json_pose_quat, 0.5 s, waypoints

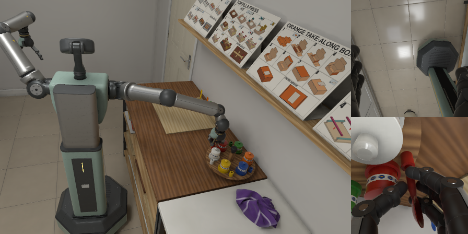R -163 -817 107, 42 -15 -90, 52 85 11, 11, tips 0 -12 145, 23 4 145, 0 17 147, -23 4 145. L 489 413 319, 0 0 -100, 0 -100 0, 126, tips 0 76 145, 23 -74 147, 0 -74 147, -23 -74 147. Base. Camera -1278 -278 1104, 79 -18 -58, -14 -98 12
{"right": {"position": [-0.163, -0.817, 0.107], "rotation": [0.228, 0.278, 0.933, -0.011], "gripper": 0.011, "thumb": [0.000, -0.012, 0.145], "index": [0.023, 0.004, 0.145], "middle": [0.000, 0.017, 0.147], "ring": [-0.023, 0.004, 0.145]}, "left": {"position": [0.489, 0.413, 0.319], "rotation": [0.000, -1.000, 0.000, 0.001], "gripper": 0.126, "thumb": [0.000, 0.076, 0.145], "index": [0.023, -0.074, 0.147], "middle": [0.000, -0.074, 0.147], "ring": [-0.023, -0.074, 0.147]}, "base": [0.000, 0.000, 0.000]}

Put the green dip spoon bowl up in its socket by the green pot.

{"right": {"position": [-0.163, -0.817, 0.123], "gripper": 0.033, "thumb": [0.000, -0.025, 0.144], "index": [0.023, 0.022, 0.146], "middle": [0.000, 0.027, 0.146], "ring": [-0.023, 0.022, 0.146]}}
